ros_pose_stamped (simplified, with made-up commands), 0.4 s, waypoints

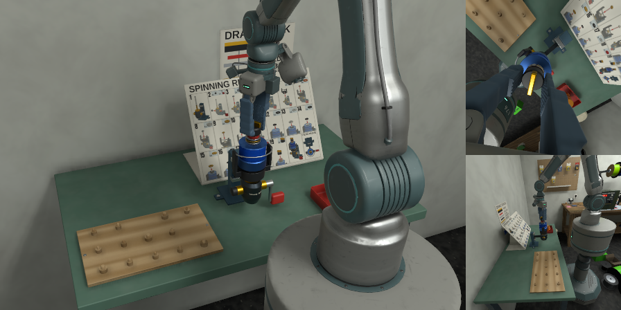R 434 157 272, 1 1 -100, 80 -60 0, 37. Base. Camera -631 266 836, 85 -4 -52, -3 -100 2
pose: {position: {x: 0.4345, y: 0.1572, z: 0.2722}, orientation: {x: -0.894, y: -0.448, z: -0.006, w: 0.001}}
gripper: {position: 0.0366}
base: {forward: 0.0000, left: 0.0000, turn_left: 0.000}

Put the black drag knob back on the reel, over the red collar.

pose: {position: {x: 0.4297, y: 0.1542, z: 0.2705}, orientation: {x: -0.956, y: -0.294, z: -0.002, w: 0.000}}
gripper: {position: 0.0516}
base: {forward: 0.0004, left: -0.0004, turn_left: 0.000}
